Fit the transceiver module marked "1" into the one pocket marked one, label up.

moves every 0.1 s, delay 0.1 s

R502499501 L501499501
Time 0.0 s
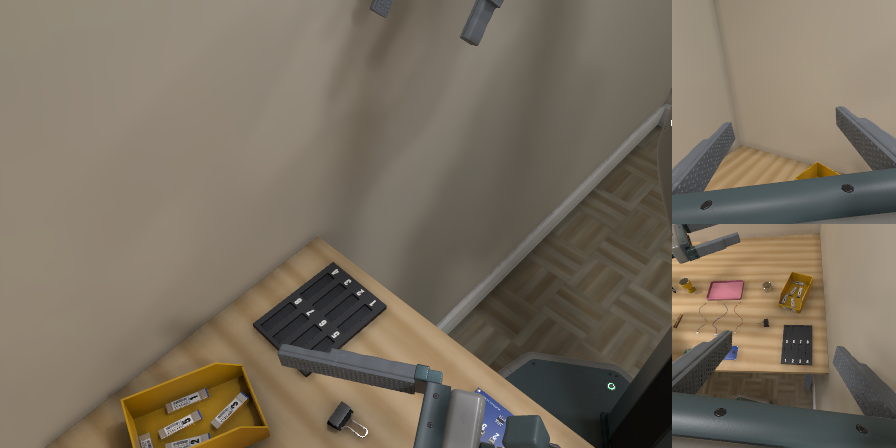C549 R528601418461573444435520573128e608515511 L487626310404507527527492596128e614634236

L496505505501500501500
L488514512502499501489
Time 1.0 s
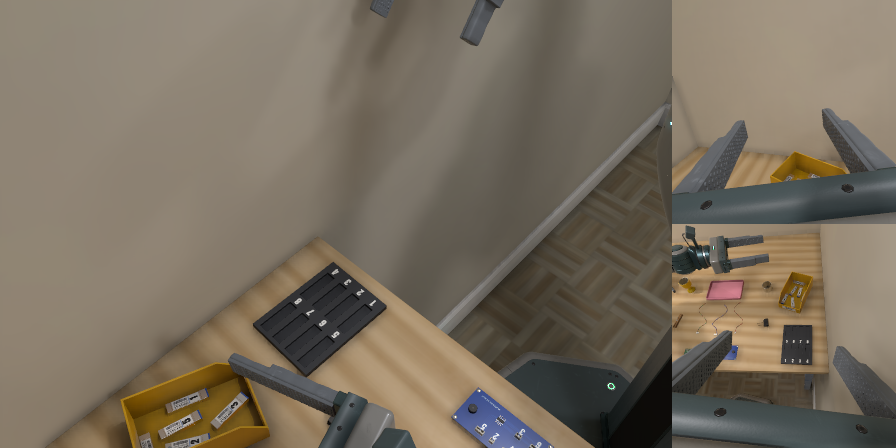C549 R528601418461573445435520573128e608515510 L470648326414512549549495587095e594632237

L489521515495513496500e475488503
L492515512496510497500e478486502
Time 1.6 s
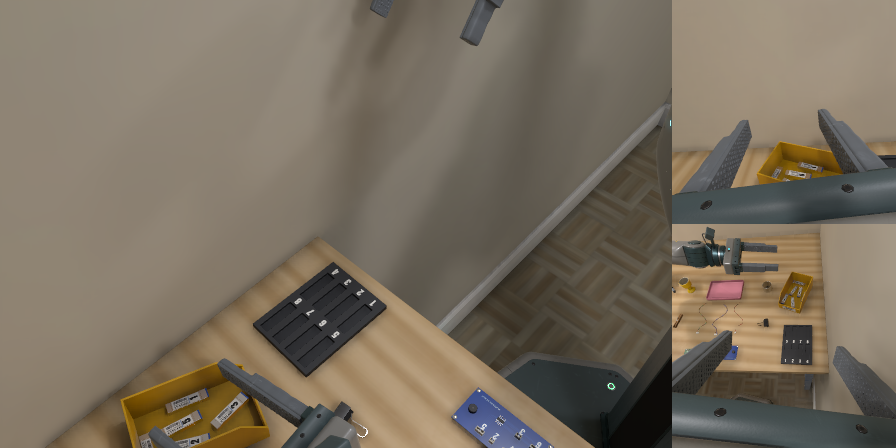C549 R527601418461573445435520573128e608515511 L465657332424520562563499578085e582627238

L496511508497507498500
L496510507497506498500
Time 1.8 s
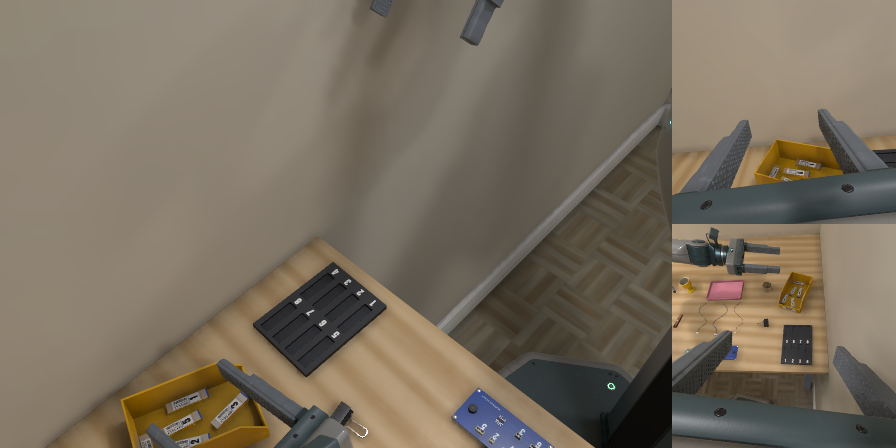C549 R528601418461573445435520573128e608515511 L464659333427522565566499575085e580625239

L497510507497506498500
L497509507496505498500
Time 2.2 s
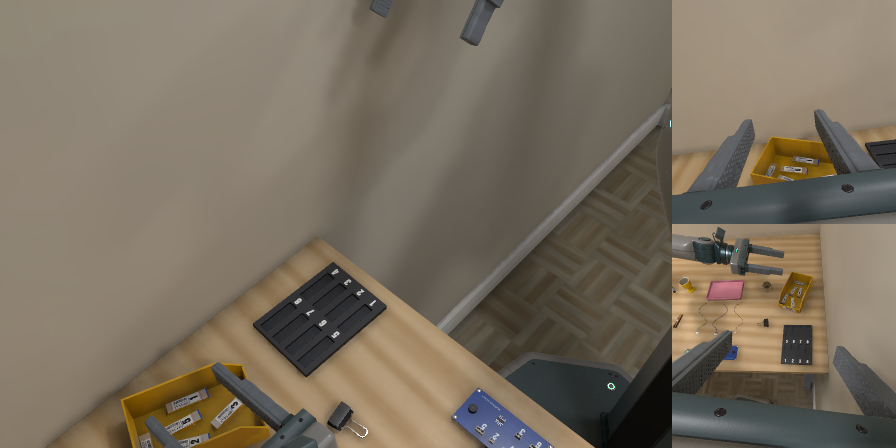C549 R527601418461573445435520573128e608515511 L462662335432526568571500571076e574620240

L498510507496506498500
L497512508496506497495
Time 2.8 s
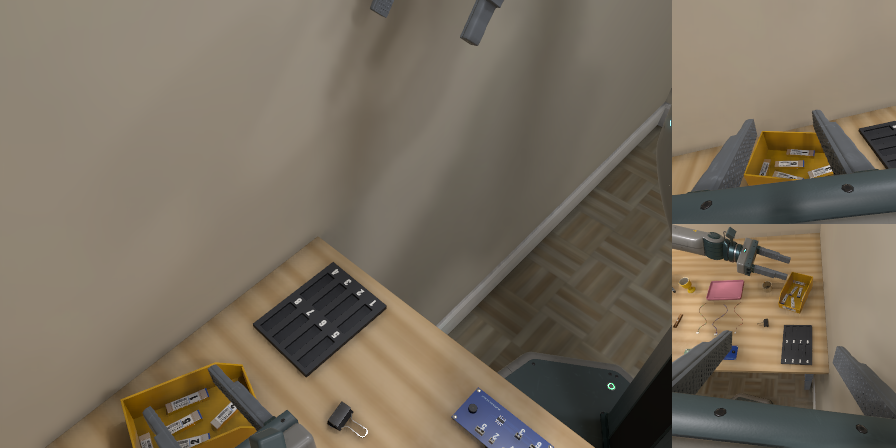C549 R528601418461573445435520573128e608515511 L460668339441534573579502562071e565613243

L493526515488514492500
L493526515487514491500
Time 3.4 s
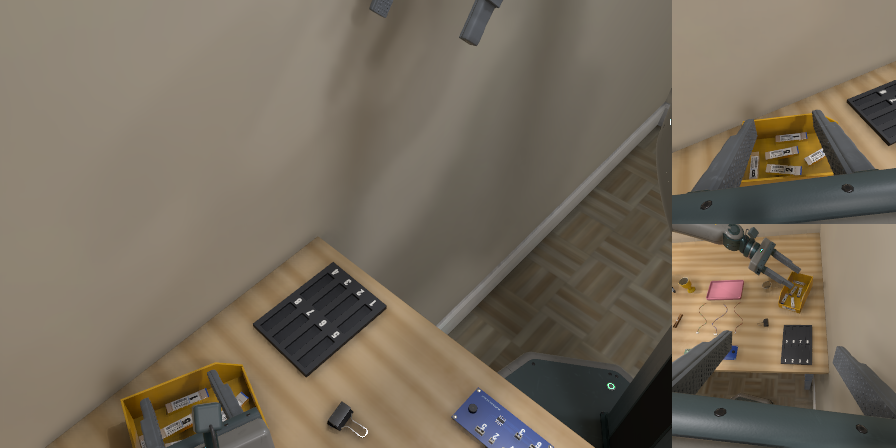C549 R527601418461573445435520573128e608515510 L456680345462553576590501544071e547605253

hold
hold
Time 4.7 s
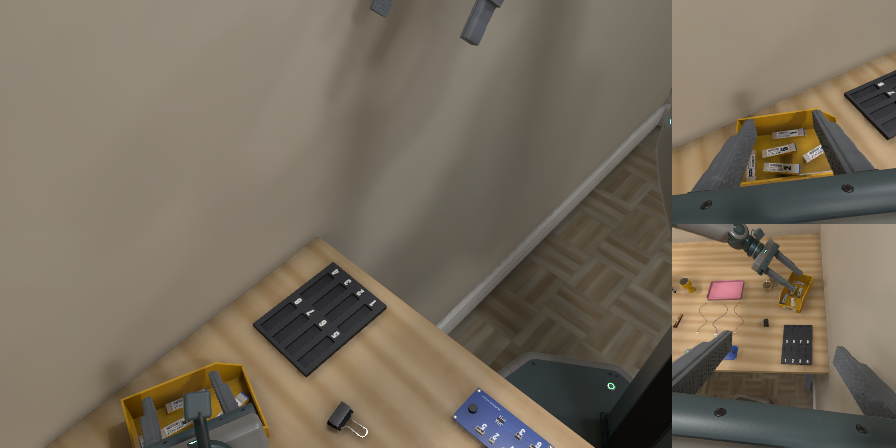C549 R528601418461573444435520573128e608515510 L456683347466557574591500542071e543603257

L497528513500501500500
L496530513
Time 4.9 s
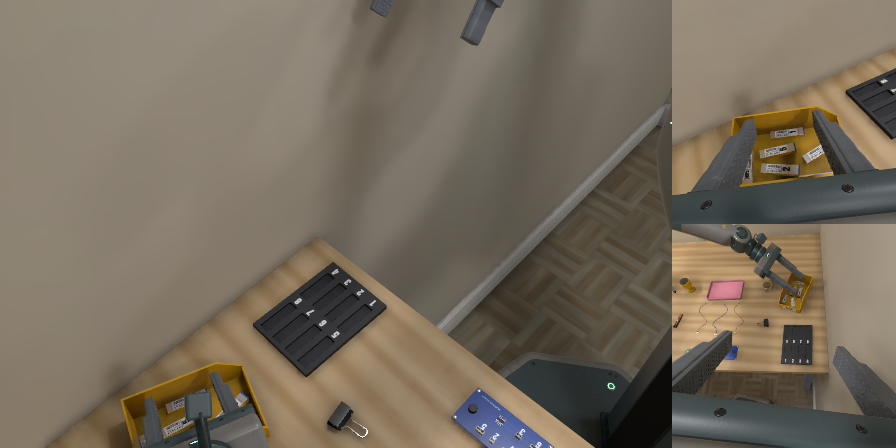C549 R528601418461573445435520573128e608515510 L456687348466557574591500542071e542605258

L496529512
L497526511
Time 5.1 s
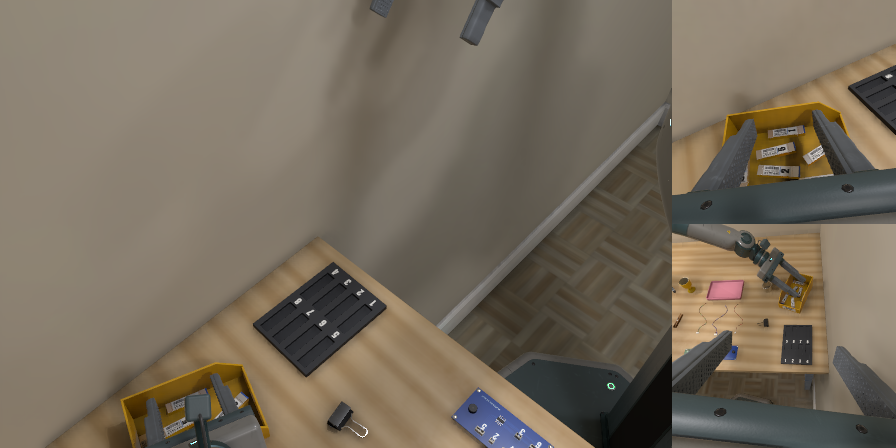C549 R527601418461573445435520573128e608515510 L455692350467557575591500541071e540608260

L497522509
L498516507
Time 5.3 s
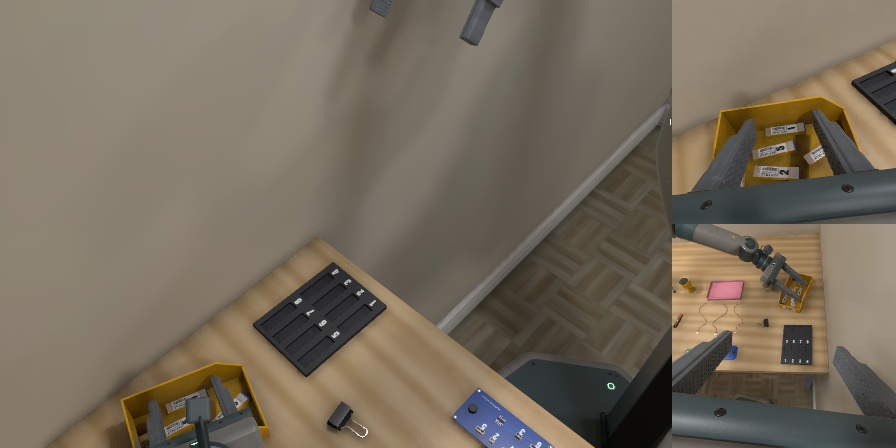C549 R527601418461573445435520573128e608515510 L454696352467557575591500541071e538612262

L499512505
hold
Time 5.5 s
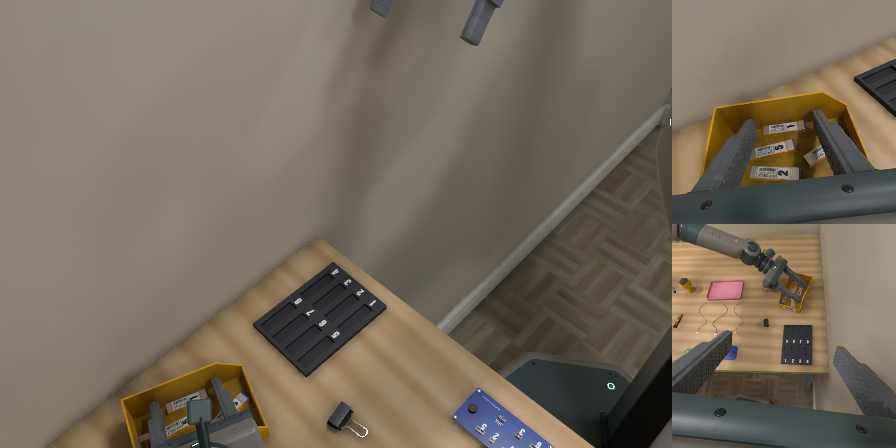C549 R528601418461573445435520573128e608515510 L454699353467557575591500541071e537615263

L501503502
hold
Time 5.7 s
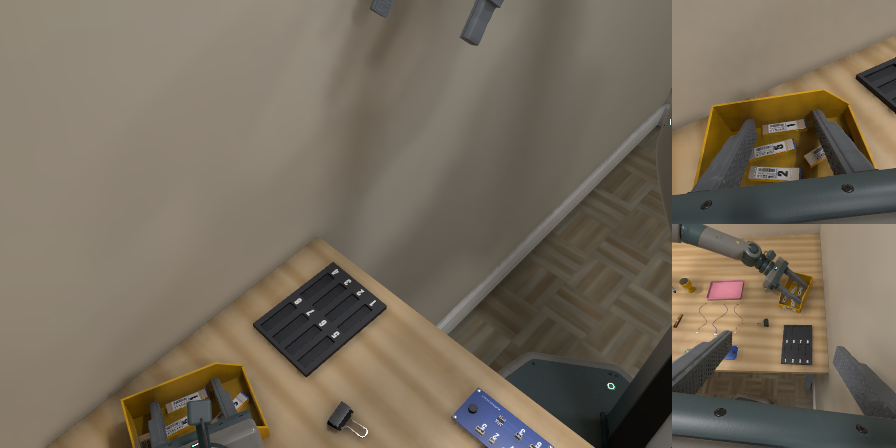C549 R527601418461573445435520573128e608515510 L453700353466557575591500541071e537616264

hold
hold
L501499501500500500460
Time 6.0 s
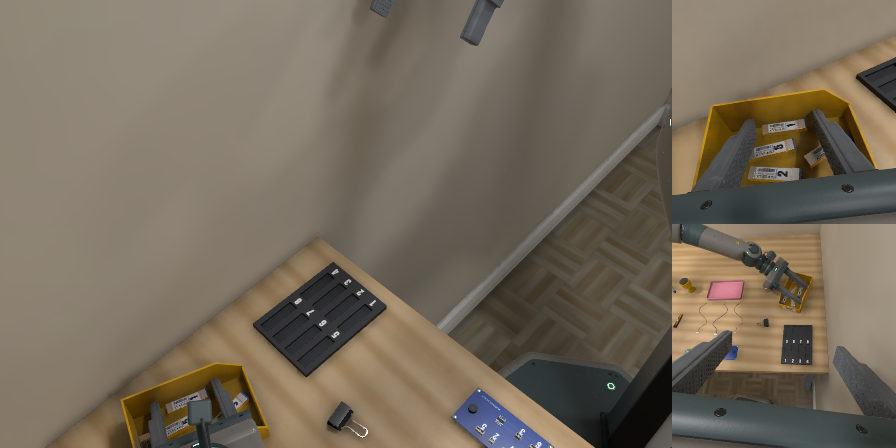C549 R528601418461573445435520573128e608515510 L453700354466557575591500541071e537616264

L501499501500500500460
L501498501500500500460
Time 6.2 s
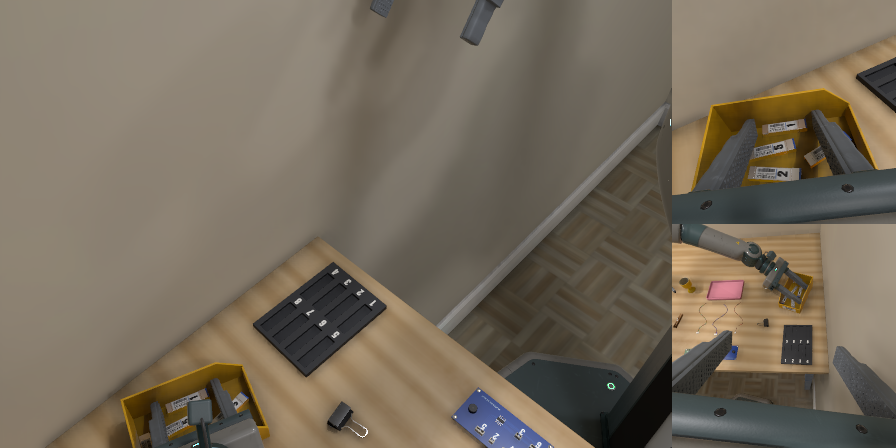C549 R528601418461573445435520573128e608515510 L453700354466557575591500541057e537616264

L502498501500500500490
L502494499500500500490
L503487496500500500490
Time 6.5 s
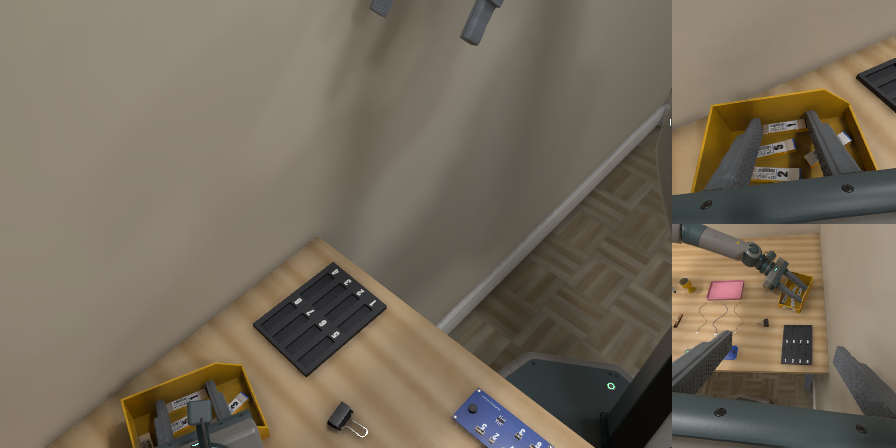C549 R527601418461573444435520573128e608515510 L453700354466557575591500541056e537616264

L505477493e505481493
L508468490500499500500
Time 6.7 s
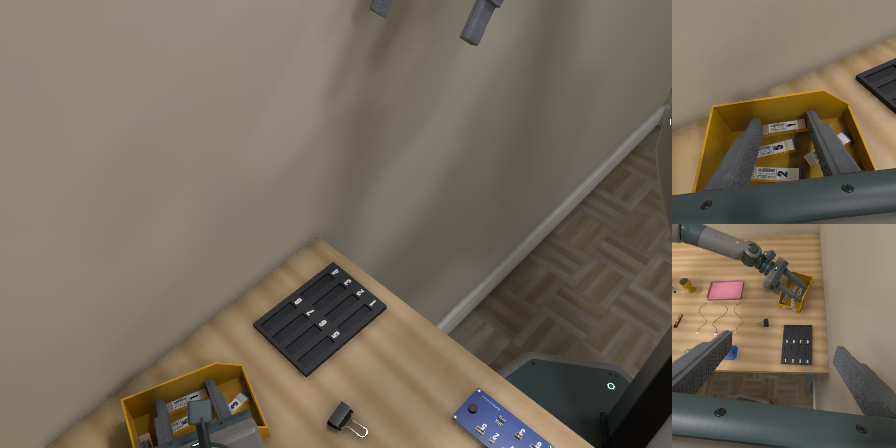C549 R527601418461573444435520573128e608515510 L454699353466557575591500541056e537615263

L515464494500498500500
L527465502500496500500
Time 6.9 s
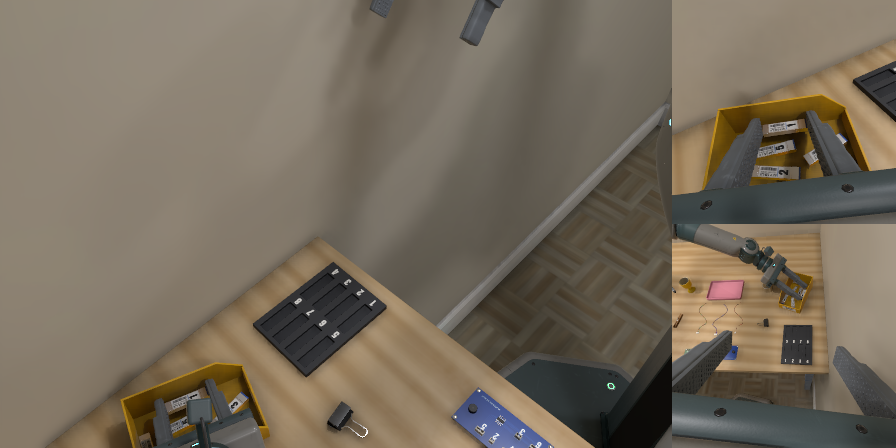C549 R527601418461573444435520573128e608515510 L454695352466557575591500542056e538612261

L539473515500493500500
L549486527500492500500
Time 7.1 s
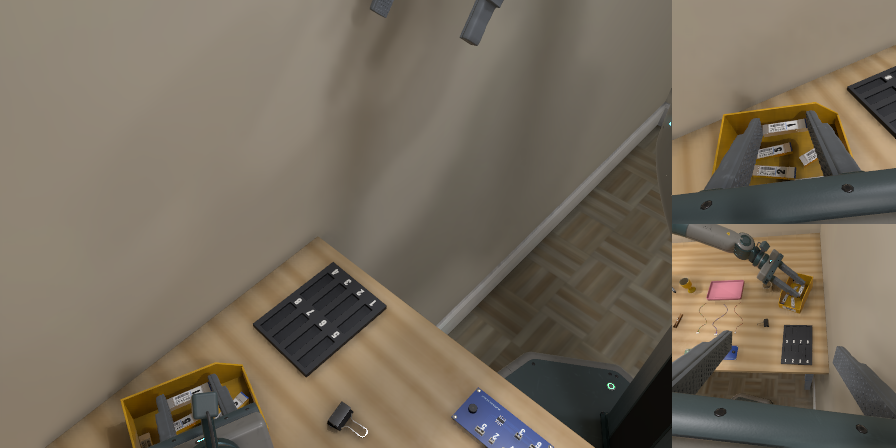C549 R527601418461573444435520573128e608515511 L457690351465557574590500543056e541607259

L554496535500491500500
L557502539500491500500
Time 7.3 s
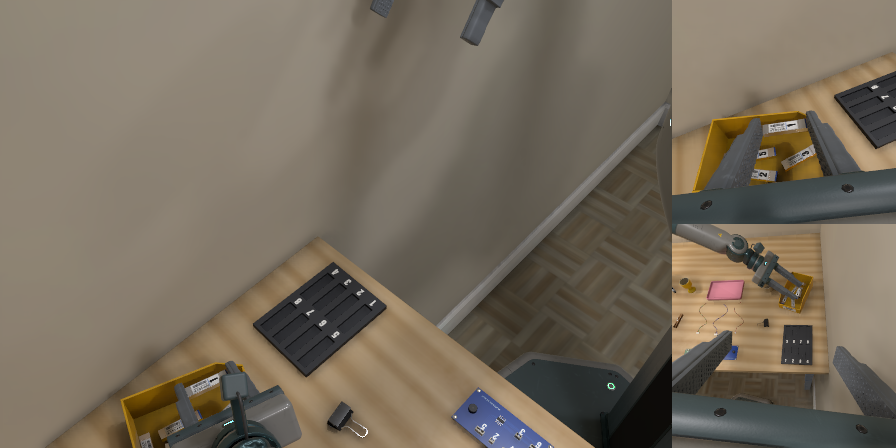C549 R528601418461573444435520573128e608515511 L464686354461557572588500547056e543602257

L557504540500491499500e487486512
L557504540500491499500e486501513
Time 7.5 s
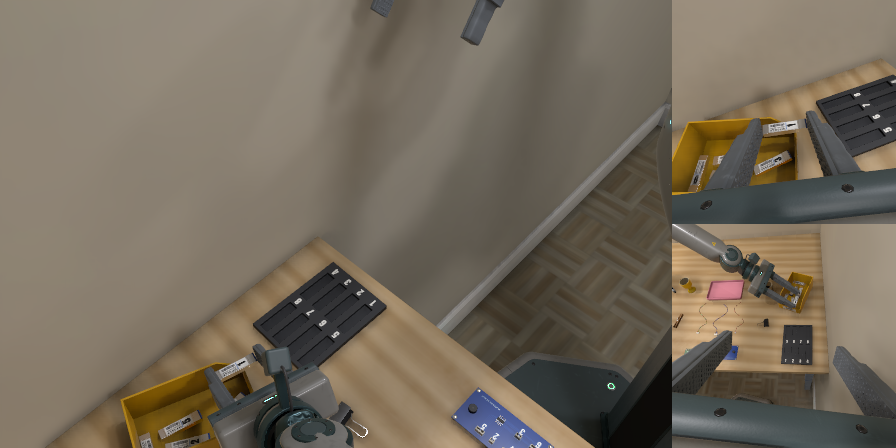C549 R528601418461573444435520573128e608515511 L473687360457557570585500552056e543598258

L557505539500491499500e488518510
L558505539500491500500e488534509
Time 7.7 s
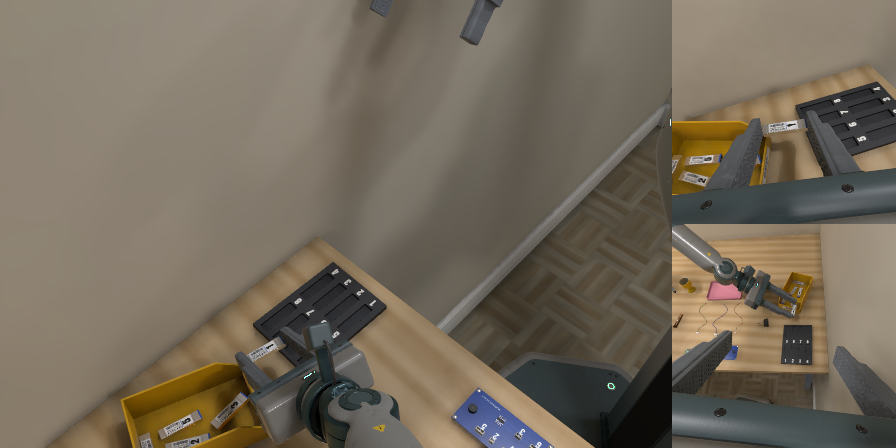C549 R527601418461573444435520573128e608515511 L482687367454557568583500556056e541596260

L556506537500491500500e488545512
L552507535500491500500e487552514
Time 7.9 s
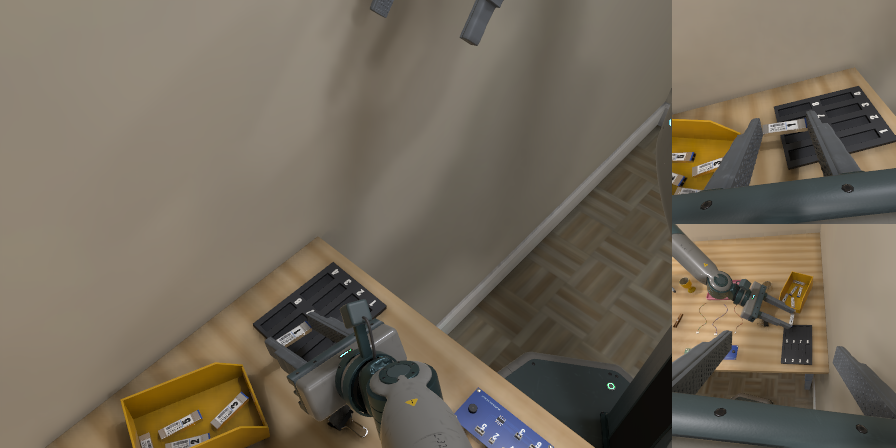C549 R528601418461573444435520573128e608515511 L490689373451557565580500561056e539601261

L545510530500492500500e489556516
L537514525500493500500e490555519
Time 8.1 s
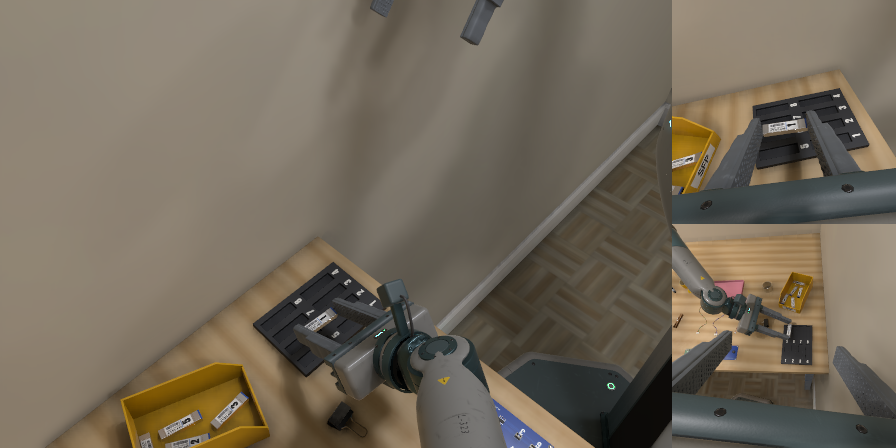C549 R528601418461573444435520573128e608515511 L499690379447558563576500564056e537608263

L528515519e492544518
L518516512e494531515
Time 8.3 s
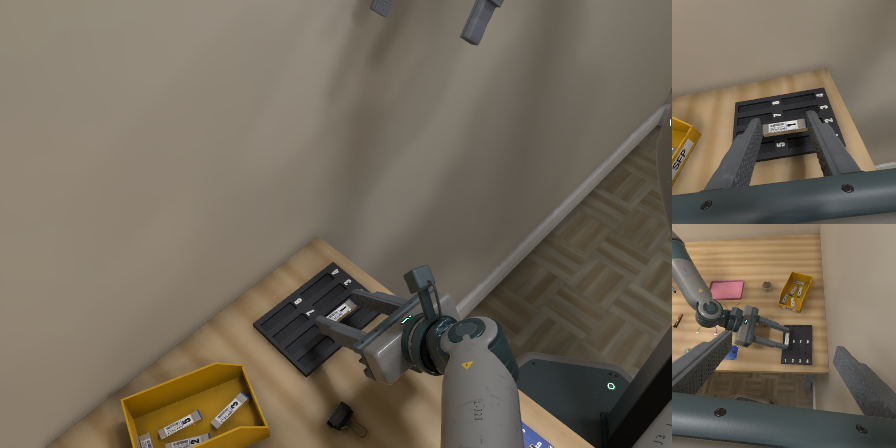C549 R528601418461573444435520573128e608515511 L506692383445558560574500568056e535617266

L511514507501499500500e496518510
Le498511506
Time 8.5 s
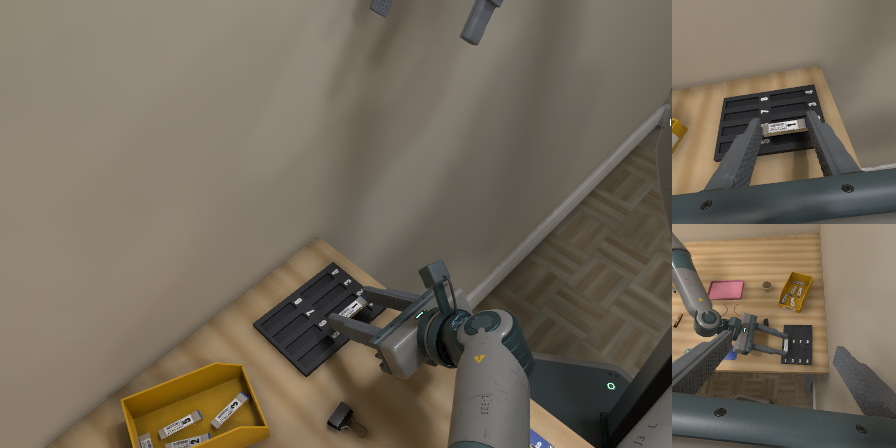C549 R528601418461573444435520573128e608515511 L509694385444558559572500569056e534623268

hold
hold
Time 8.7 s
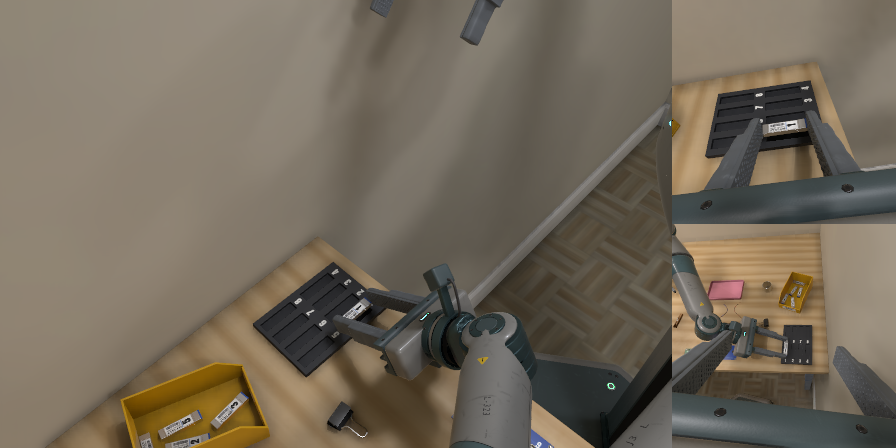C549 R527601418461573444435520573128e608515511 L510696386444557559572499569056e533625269

L501500500
hold
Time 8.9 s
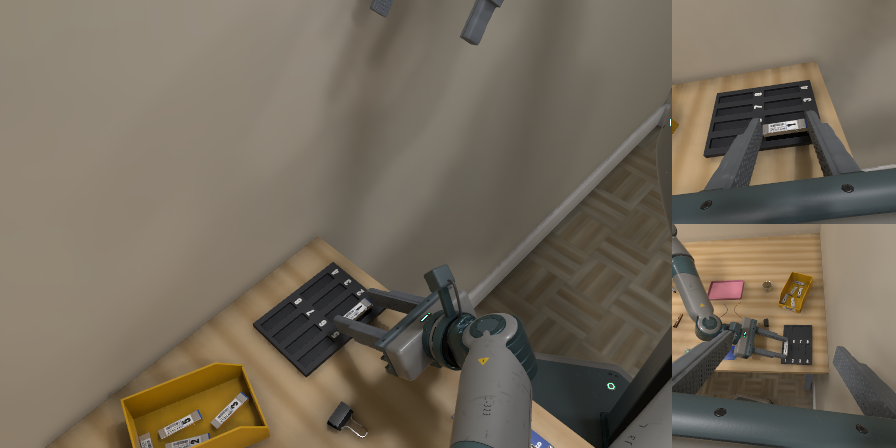C549 R528601418461573444435520573128e608515511 L510697386444557559572499569056e533625270

hold
L501501500
L501503500
L501504501
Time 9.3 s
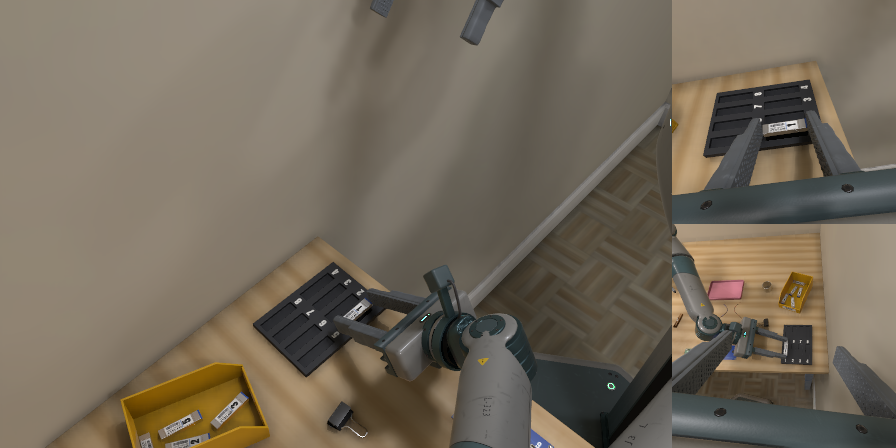C549 R528601418461573444435520573128e608515511 L510697386444557559572499569056e533625269

L501505501
L501504501
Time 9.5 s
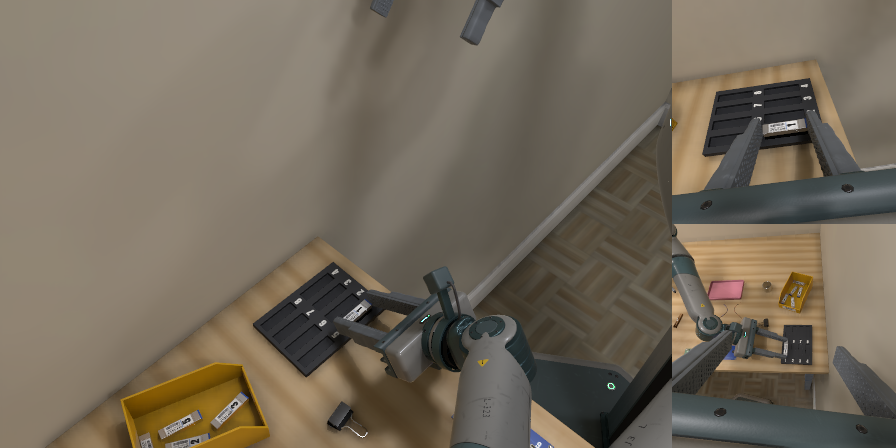C549 R528601418461573444435520573128e608515511 L510698386444558559572499569056e533626270

L501504500
L501504500
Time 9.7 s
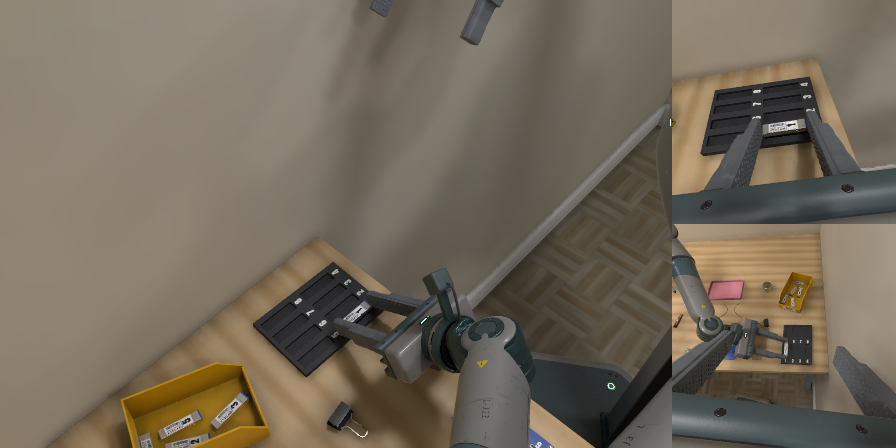C549 R528601418461573444435520573128e608515511 L510699386444558559572499569056e533626270

L501504500
hold
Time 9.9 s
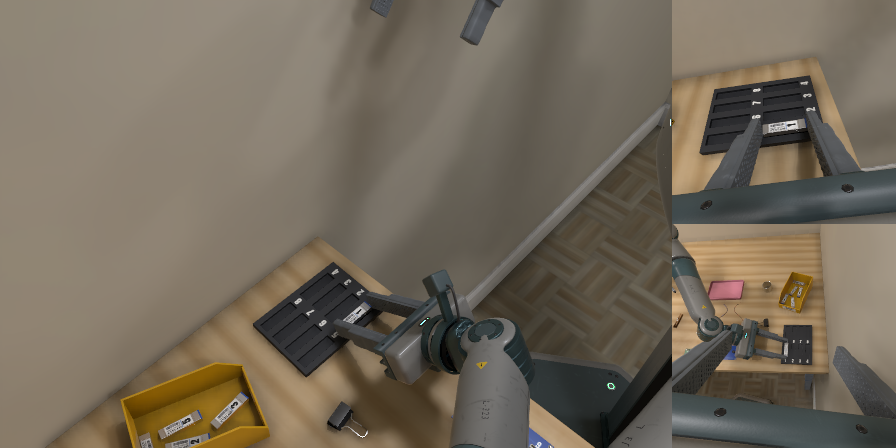C549 R528601418461573444435520573128e608515511 L510699386444557559572499569056e533627270

hold
hold
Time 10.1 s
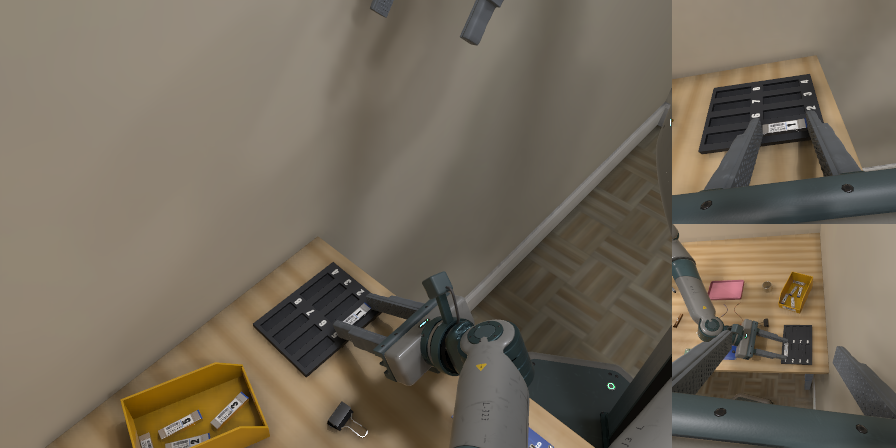C549 R528601418461573444435520573128e608515511 L510700386444557559572499569056e534627270

hold
L502499501500500500518
hold
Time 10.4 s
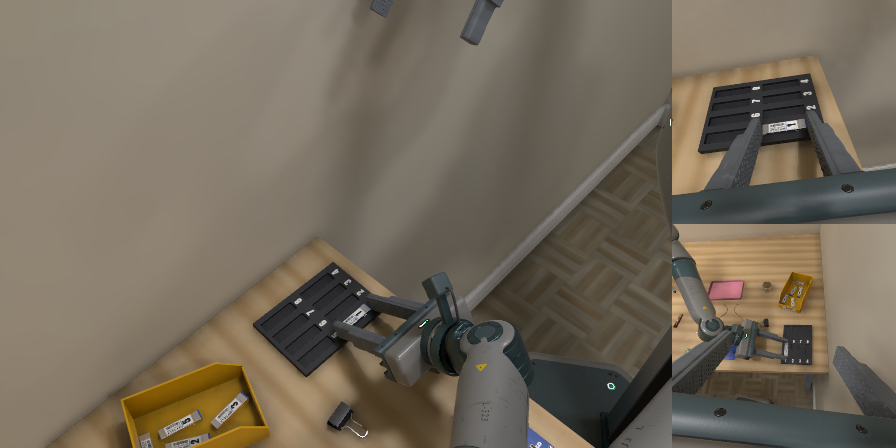C549 R528601418461573444435520573128e608515511 L510700386444557559572499569056e534628270

hold
L501499500
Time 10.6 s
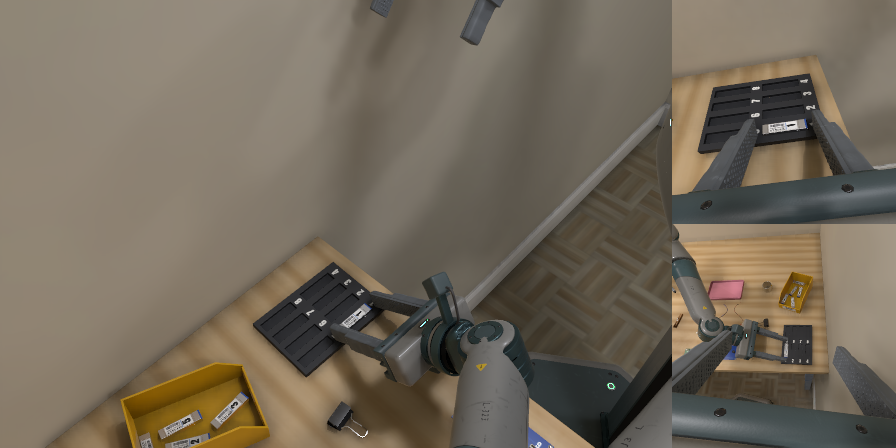C549 R528601418461573444435520573128e608515511 L510700386444557559572499569074e533628270

L501494500499500500513
L501484500
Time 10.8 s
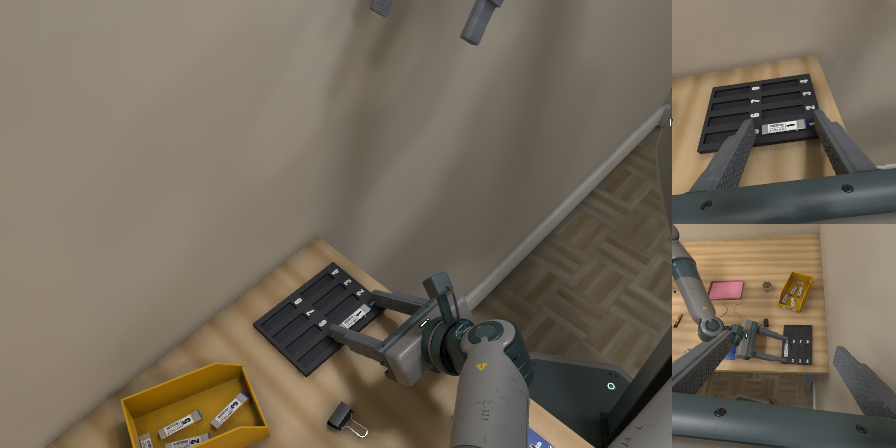C549 R528601418461573444435520573128e608515511 L510700386444557559572499569074e533628270

L501473500500500501518
L501466500
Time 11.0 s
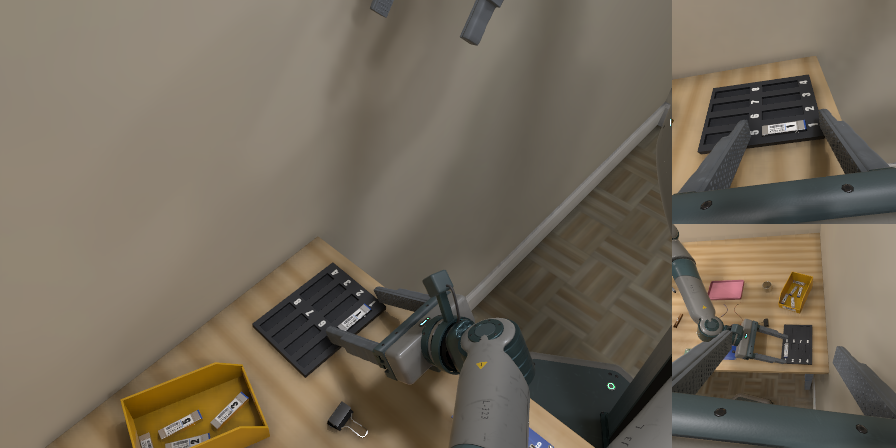C549 R528601418461573444435520573128e608515511 L510699386444558559572499569087e533627270

L501470500
L501479501500500500500
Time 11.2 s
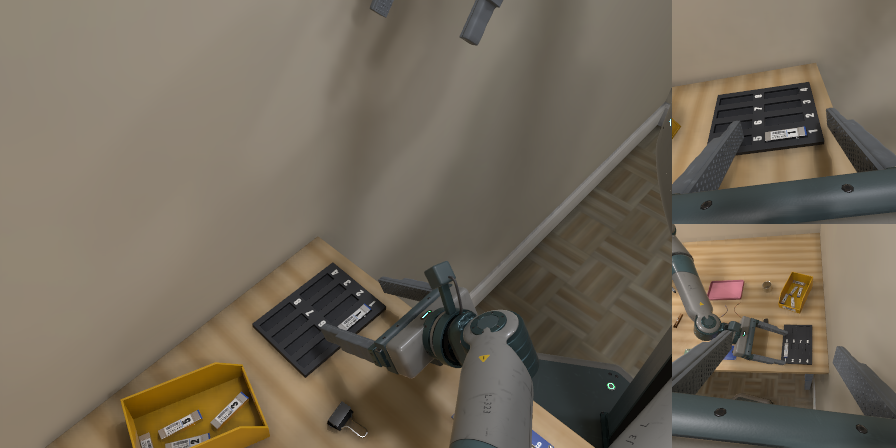C549 R527601418461573444435520573128e608515511 L510694386443557559572500569105e533624269

hold
hold
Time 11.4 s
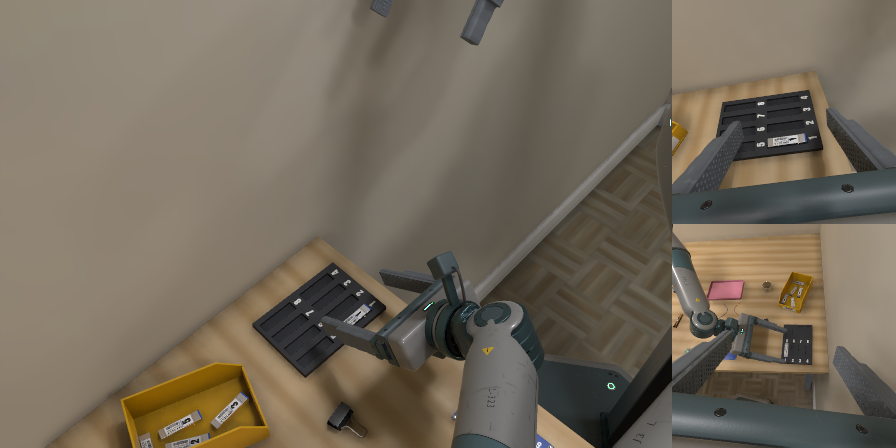C549 R528601418461573444435520573128e608515511 L510690386443557559572500569105e533621269

hold
hold
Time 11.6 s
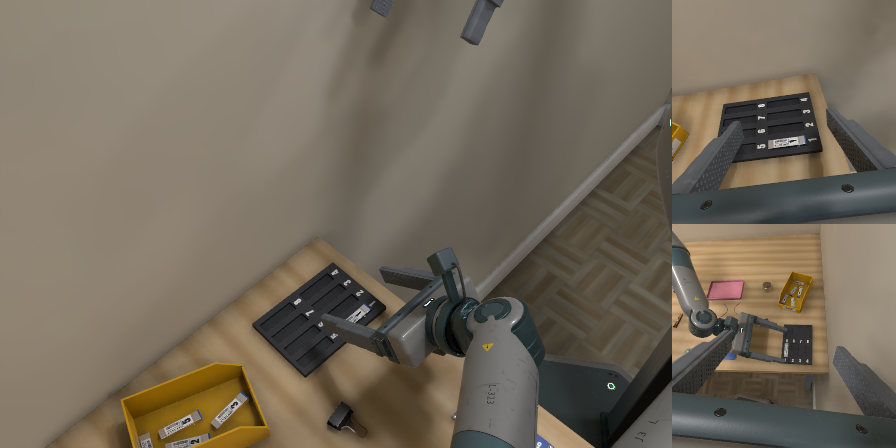C549 R528601418461573444435520573128e608515511 L510689386443558559572500569105e533620269

L495491496
L488483491
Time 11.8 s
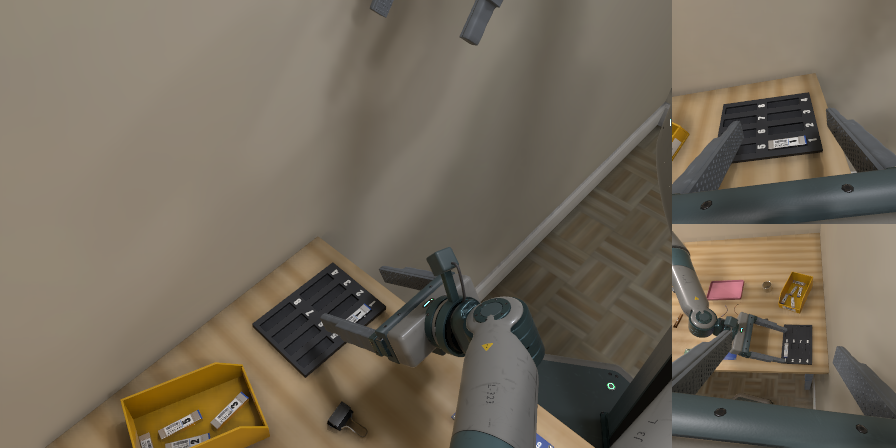C549 R527601418461573444435520573128e608515511 L510689386443558559572500569105e533620269

L481474486
L478471484
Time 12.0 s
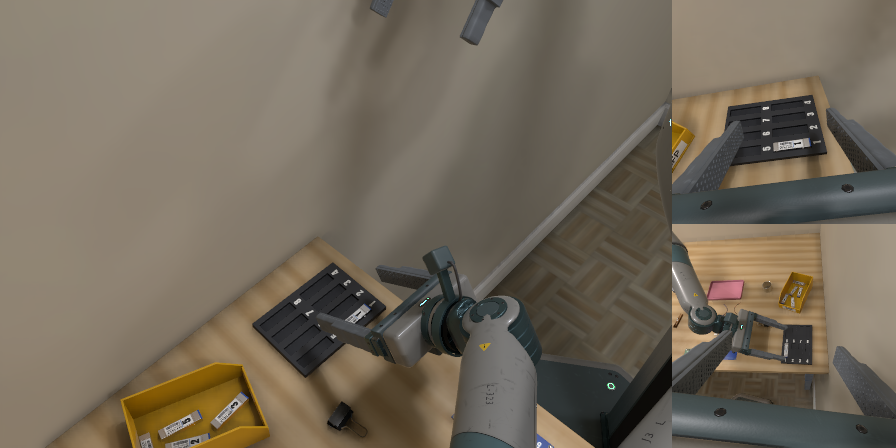C549 R527601418461573444435520573128e608515511 L508686385443558559572500569105e534618267

L479471485
L482475487
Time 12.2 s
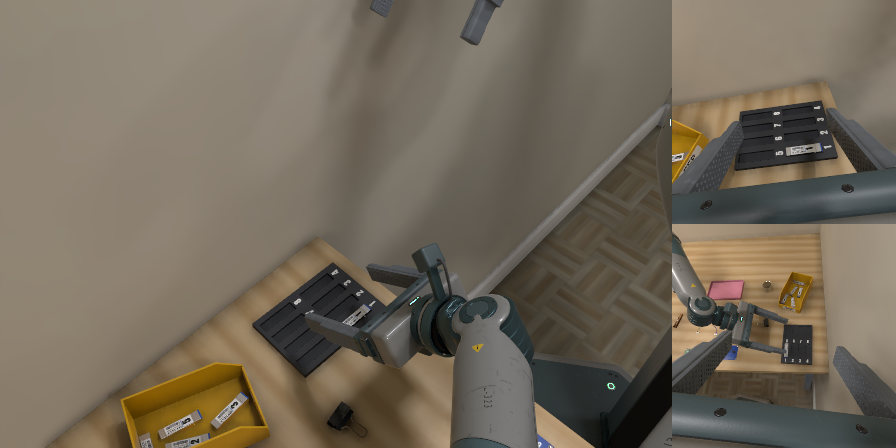C549 R528601418461573444435520573128e608515511 L504682382443558559572500569105e536613264

L488482491
hold
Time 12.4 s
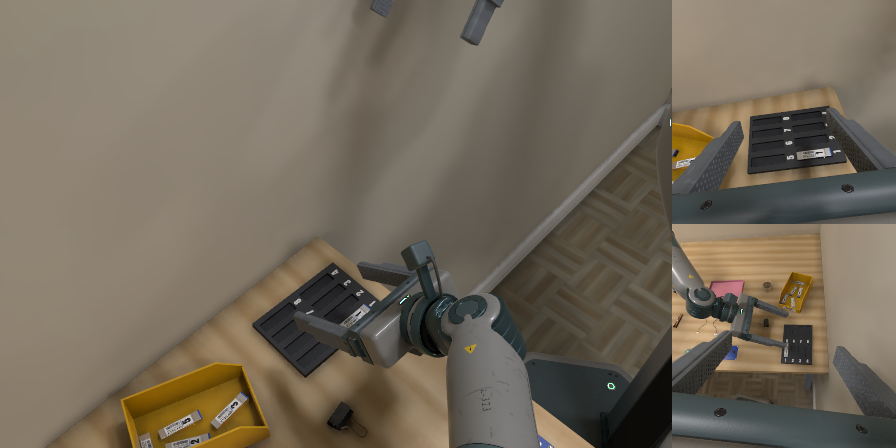C549 R528601418461573444435520573128e608515511 L501678380444558559572499569105e538609262

hold
hold
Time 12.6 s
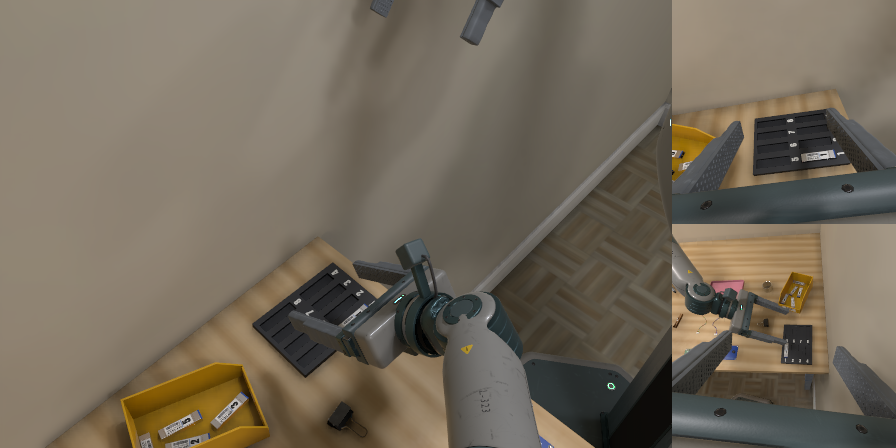C549 R528601418461573444435520573128e608515511 L500677379444558559572499569105e539607260

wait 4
L501500500
hold
hold
